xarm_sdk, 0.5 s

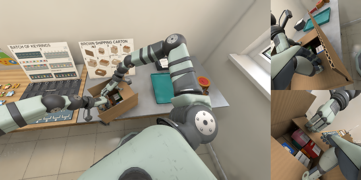R 450 -72 107, -12 9 -99, 0 100 9, 81, tips 13 -32 88, 18 110 90, 3 110 91, -11 111 87. L 377 11 117, -17 1 -98, -26 96 5, 8, tips 13 -29 105, 18 -50 105, 3 -49 104, -10 -49 102. Base. Head -32 58. Camera 112 -38 662, 44 -28 -85, -54 -84 0
right.set_servo_cartesian([449.9, -71.7, 107.1, 174.7, -7.1, -179.2])
right.set_gripper_position(850)
right.move_thumb(12.7, -31.6, 88.3)
right.move_index(18.0, 110.2, 89.5)
right.move_middle(3.3, 110.5, 90.9)
right.move_ring(-10.9, 111.1, 87.3)
left.set_servo_cartesian([377.0, 11.1, 117.0, 176.8, -9.5, -164.3])
left.set_gripper_position(83)
left.move_thumb(12.8, -28.8, 104.6)
left.move_index(17.8, -49.6, 105.4)
left.move_middle(3.3, -49.0, 104.0)
left.move_ring(-10.2, -49.4, 101.7)
base.move(0.0, 0.0, 0.0)
head.move(-32.4, 58.4)

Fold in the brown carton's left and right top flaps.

right.set_servo_cartesian([448.3, -70.2, 92.5, 179.1, -7.0, -179.0])
right.move_thumb(11.7, -30.7, 89.5)
right.move_index(17.9, 110.0, 89.7)
right.move_middle(3.4, 110.3, 91.3)
right.move_ring(-10.8, 111.1, 87.3)
left.set_servo_cartesian([377.0, 11.2, 112.7, 176.9, -9.6, -164.3])
left.set_gripper_position(109)
left.move_thumb(12.8, -28.2, 104.7)
left.move_index(17.1, -50.1, 105.7)
left.move_middle(3.2, -53.4, 106.4)
left.move_ring(-10.2, -50.6, 101.9)
base.move(-0.1, 0.0, 0.0)
